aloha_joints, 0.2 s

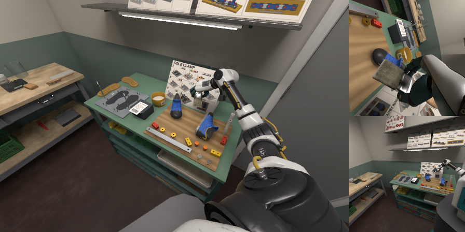R joints 28 51 82 74 -70 -68, 555 -501 190, 42 -19 -89, 59 80 10, 45, tips 15 16 124, 24 76 125, 6 76 125, -10 43 56, -22 42 51. Torso joints 415. Base. Head -30 45. Camera 64 -45 670, 61 -35 -71, -50 -87 0
[0.497, 0.891, 1.426, 1.286, -1.221, -1.186, 0.47, 0.015, 0.016, 0.124, 0.024, 0.076, 0.125, 0.006, 0.076, 0.125, -0.010, 0.043, 0.056, -0.022, 0.042, 0.051, 0.415, 0.000, 0.000, 0.000, -0.524, 0.785]

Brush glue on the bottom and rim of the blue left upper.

[0.499, 0.890, 1.424, 1.285, -1.223, -1.187, 0.31, 0.016, 0.047, 0.116, 0.022, 0.060, 0.122, 0.006, 0.061, 0.121, -0.011, 0.042, 0.057, -0.021, 0.041, 0.051, 0.415, -0.001, 0.002, -0.019, -0.522, 0.784]
